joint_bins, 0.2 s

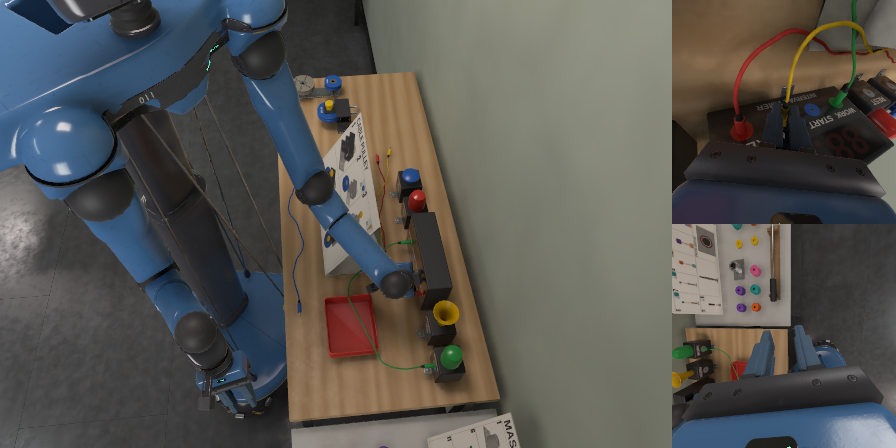R joints 17 -9 140 0 -105 -154, 402 -317 313, 42 -13 -90, -64 -75 -19, 30. L joints -11 19 54 -35 -84 53, 508 257 56, -2 59 -81, -56 66 50, 10. Torso joints 832. Base. Camera 697 -402 1379, -30 44 -85, 82 57 0

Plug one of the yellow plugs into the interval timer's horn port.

128 128 128 128 128 128 83 128 128 128 128 128 128 1 128 128 128 128
